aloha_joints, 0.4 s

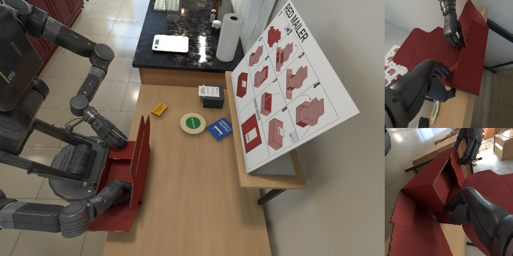R joints 16 44 -2 82 89 -73 -107, 486 -373 855, 53 6 -85, 2 100 9, 0, tips 16 42 123, 20 55 125, 4 52 125, -12 50 120, -28 52 109. L joints 54 9 -97 103 -15 -64 55, 414 -151 874, 61 -7 -79, -48 76 -43, 41, tips 15 -26 123, 20 -83 126, 4 -81 125, -12 -86 122, -28 -87 109. Torso joints 334. Base. Camera 686 -585 1647, 6 56 -82, 100 1 7
[0.947, 0.155, -1.687, 1.791, -0.265, -1.119, 0.959, 0.43, 0.015, -0.026, 0.123, 0.020, -0.083, 0.126, 0.004, -0.081, 0.125, -0.012, -0.086, 0.122, -0.028, -0.087, 0.109, 0.277, 0.774, -0.034, 1.430, 1.552, -1.272, -1.863, 0.00, 0.016, 0.042, 0.123, 0.020, 0.055, 0.125, 0.004, 0.052, 0.125, -0.012, 0.050, 0.120, -0.028, 0.052, 0.109, 0.334, 0.000, 0.000, 0.000]

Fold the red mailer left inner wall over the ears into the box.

[1.041, 0.283, -1.729, 1.734, -0.240, -0.624, 0.970, 0.53, 0.015, -0.019, 0.124, 0.021, -0.082, 0.125, 0.004, -0.080, 0.125, -0.012, -0.078, 0.122, -0.028, -0.080, 0.109, 0.278, 0.774, -0.035, 1.427, 1.552, -1.274, -1.866, 0.00, 0.016, 0.065, 0.112, 0.019, 0.034, 0.114, 0.004, 0.048, 0.123, -0.011, 0.049, 0.120, -0.028, 0.052, 0.109, 0.334, 0.000, 0.000, 0.000]
